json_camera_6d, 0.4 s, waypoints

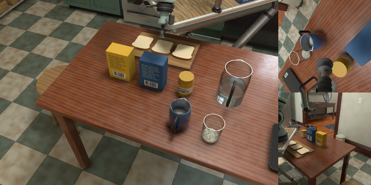R 88 -219 1007, -10 96 25, -45 -27 85, 40. Camera 924, -4 -66 -75
{"arm": {"position": [0.088, -0.219, 1.007], "rotation": [-0.888, 0.027, -0.459, -0.448, -0.272, 0.851], "gripper": 0.040}}

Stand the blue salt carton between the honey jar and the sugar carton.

{"done": true}
